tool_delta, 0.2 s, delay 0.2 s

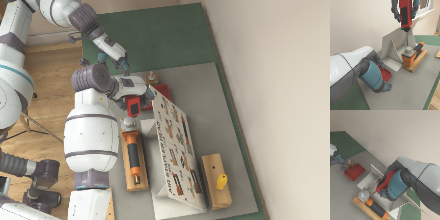R -87 1132 677, 0 100 -1, 93 0 37, 35, tips 22 29 153, 29 85 155, 5 85 154. L -167 1276 889, 6 94 -33, -94 16 31, 37, tips 22 -19 153, 22 -97 154, 8 -54 93. Base. Camera 1465, 2 87 50, 100 -2 0

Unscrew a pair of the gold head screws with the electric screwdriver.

R500500510500500500485t503536487i500475492m501488495 L500500500500500500501t500500500i499500500m500500500
